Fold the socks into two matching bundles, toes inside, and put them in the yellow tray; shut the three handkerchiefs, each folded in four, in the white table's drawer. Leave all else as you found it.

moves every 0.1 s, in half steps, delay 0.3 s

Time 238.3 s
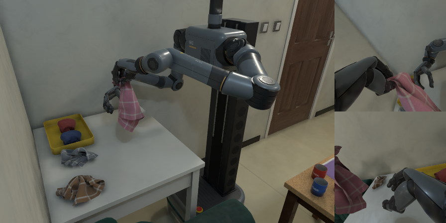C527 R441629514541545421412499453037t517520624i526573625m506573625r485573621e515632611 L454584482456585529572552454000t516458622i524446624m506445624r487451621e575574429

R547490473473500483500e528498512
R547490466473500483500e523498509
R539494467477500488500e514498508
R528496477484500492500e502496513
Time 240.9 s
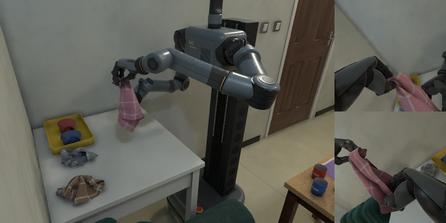C527 R461624492546507411411500454022t517528623i525567624m506567624r485569621e522633611 L454584482456585529572552454000t516458622i524446624m506445624r487451621e575574429

hold
hold
hold
hold
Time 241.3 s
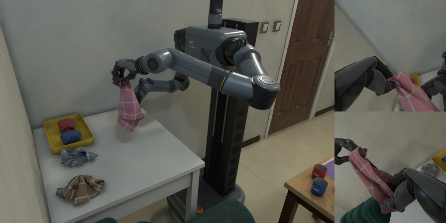C527 R461624492546507411411500454026t517526623i525568625m506568625r485569621e522633611 L454584482456585529572552454000t516458622i524446624m506445624r487451621e575574429

hold
Rt500504500i500496500m500495500r500495500
Rt500505500i500495500
Rm500495500r500495500
Rt500504500i500495500m500495500r500494500
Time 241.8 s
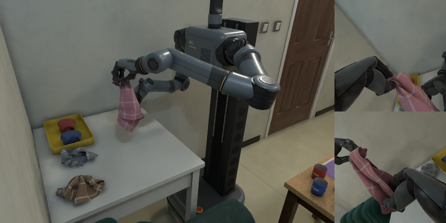C527 R461624492546507411411500454026t517526623i525568625m506568625r485569621e522633611 L454584482456585529572552454000t516458622i524446624m506445624r487451621e575574429

Rt500503500i500495500m500495500r500495500
Rt500503500i500495500m500495500r500494500
Rt500504500i500495500m500494500r501494500
Rt500504500i500495500m500494500r501494500
